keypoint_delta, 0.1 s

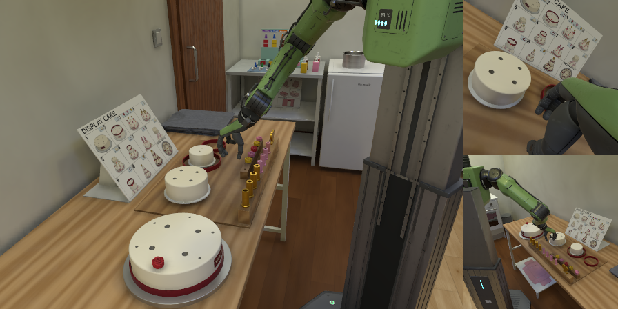R -15 537 1099, 3 100 1, -87 3 50, 43, tips 15 18 124, 24 76 126, 6 75 125, -10 40 66. Base. Camera 676, -1 44 90, 100 3 0

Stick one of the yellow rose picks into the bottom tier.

R532507560487501486505500510t500500500m500500500r500500500 B500500500
